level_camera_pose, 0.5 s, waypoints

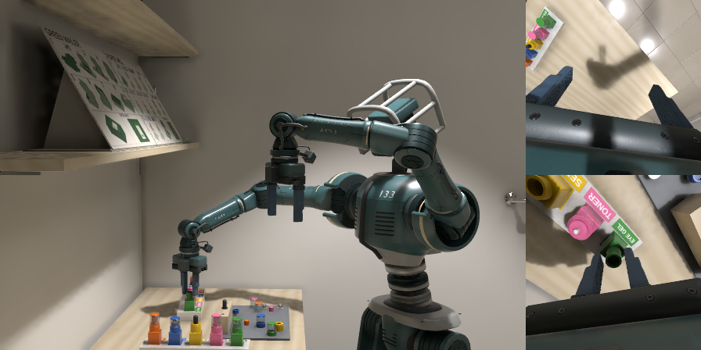R -242 534 2002, 0 100 2, 88 1 -48, 31. L 52 196 1434, 0 100 0, 48 0 -88, 110. Base. Camera 1485, 0 7 100, 100 0 0
R440634751500600502588501452031 L513549609500600500548500412110 B500500500

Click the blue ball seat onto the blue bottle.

R451627750500600502592501461036
